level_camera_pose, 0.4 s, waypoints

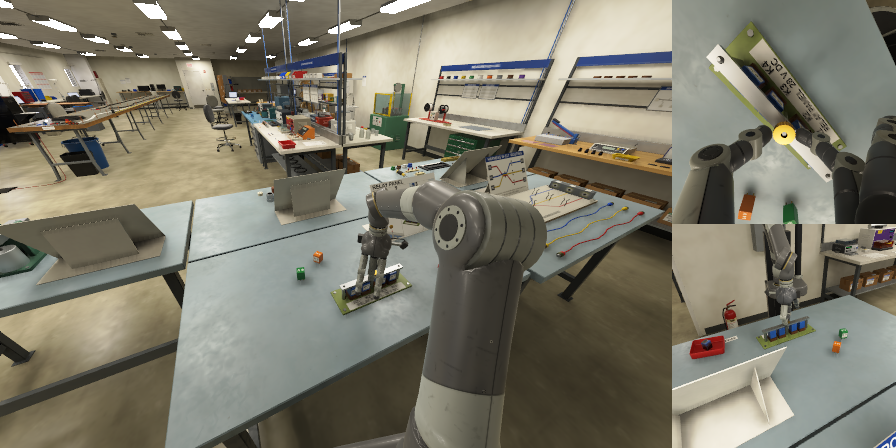R 138 595 609, 0 100 0, -30 0 -95, 30, tips 0 -28 176, 30 121 160, 0 25 178, -30 124 157. Base. Camera 695, 0 54 84, 100 0 0
R535649402500600500470500405030t500500500i500500500m500500500r500500500 B500500500

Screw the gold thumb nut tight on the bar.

R535649402500600500467500405012t500505500i500502498m500492498r500499501
